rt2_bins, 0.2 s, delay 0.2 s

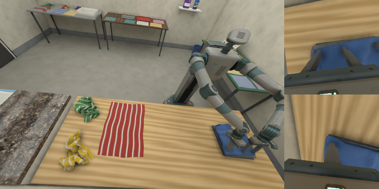R 819 21 858, 37 14 -92, -93 1 -38, 0. L 821 193 858, 34 0 -94, -1 -100 0, 78. Base. Camera 1051 -793 1752, -63 5 -77, -5 99 11

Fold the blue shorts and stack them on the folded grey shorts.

0 118 127 139 128 137 130 255 118 122 139 127 133 128 139 128 128 128
